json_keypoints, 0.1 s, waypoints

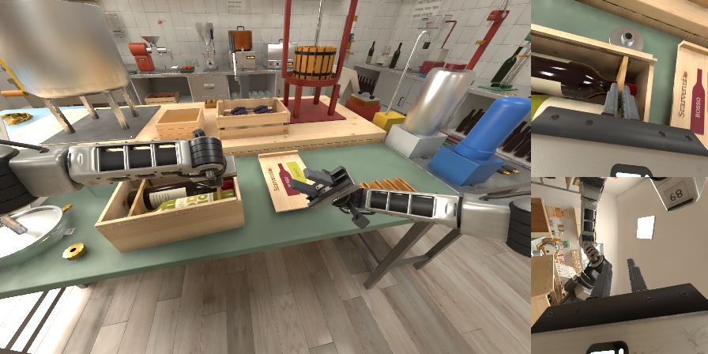R 400 -69 225, -31 77 55, -11 -61 79, 28. L 548 155 109, 62 17 -77, 27 -96 0, 8. Base. Camera 126 1 453, 78 1 -63, 1 -100 0
{"right": {"points": [437.8, -162.0, 158.6, 403.1, -54.7, 206.0, 397.7, -83.9, 243.9]}, "left": {"points": [474.3, 134.4, 200.9, 552.2, 141.7, 108.9, 544.7, 168.2, 108.8]}, "base": [0.0, 0.0, 0.000]}

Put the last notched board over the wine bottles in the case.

{"right": {"points": [436.7, -162.0, 159.0, 402.8, -54.3, 206.3, 397.3, -83.5, 244.2]}, "left": {"points": [473.8, 135.1, 190.5, 550.2, 146.2, 98.1, 544.7, 165.6, 98.1]}, "base": [-0.2, 0.0, 0.000]}
